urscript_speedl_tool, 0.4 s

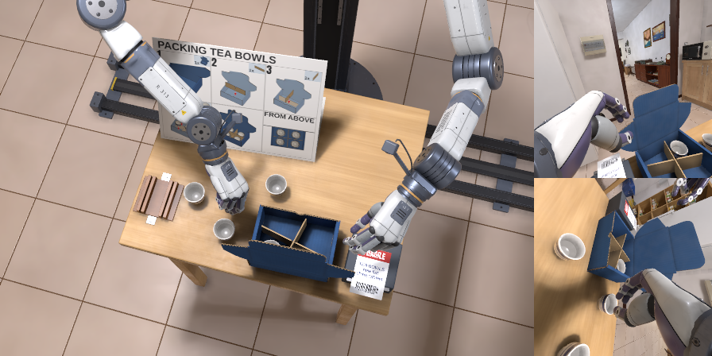R -169 1370 420, -30 89 -34, 76 1 -65, 12, tips 15 33 125, 23 60 126, 6 60 125, -10 40 64, -21 39 57. L 116 1225 299, -62 77 -17, 29 42 86, 23, tips 15 -28 124, 24 -66 126, 7 -66 125, -10 -40 66, -21 -39 59. Base. Camera 1478, -5 94 33, 100 5 0

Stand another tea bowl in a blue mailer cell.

speedl(in_tool([-0.008, -0.158, 0.030, -0.50, -0.11, -0.26]), a=5) # right
rq_move(225) # right
set_thumb([0.000, 0.000, 0.000]) # right
set_index([0.000, 0.000, 0.000]) # right
set_middle([0.000, 0.000, 0.000]) # right
set_ring([0.000, 0.000, 0.004]) # right
set_little([-0.001, 0.000, 0.003]) # right
speedl(in_tool([0.000, 0.000, 0.000, 0.00, 0.00, 0.00]), a=5) # left
rq_move(194) # left
set_thumb([0.000, 0.000, 0.000]) # left
set_index([0.000, 0.000, 0.000]) # left
set_middle([0.000, 0.000, 0.000]) # left
set_ring([0.000, 0.000, 0.000]) # left
set_little([0.000, 0.000, 0.000]) # left
set_base([0.000, 0.000, 0.000])
